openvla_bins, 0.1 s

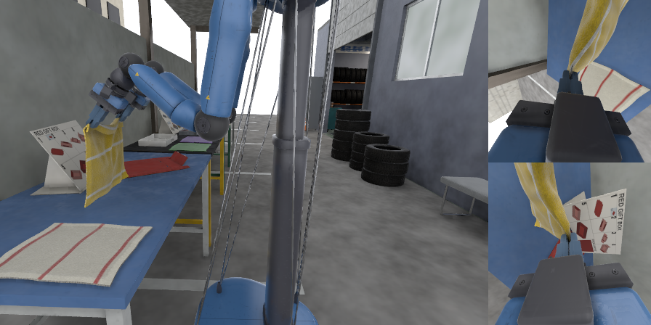R -484 -179 1026, -63 75 18, -77 -62 -15, 6. L -484 -127 832, -64 75 18, 77 62 16, 4. Base. Camera 1232, 3 -97 -26

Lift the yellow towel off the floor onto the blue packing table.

128 128 128 128 128 128 17 128 128 128 128 128 128 0 128 128 128
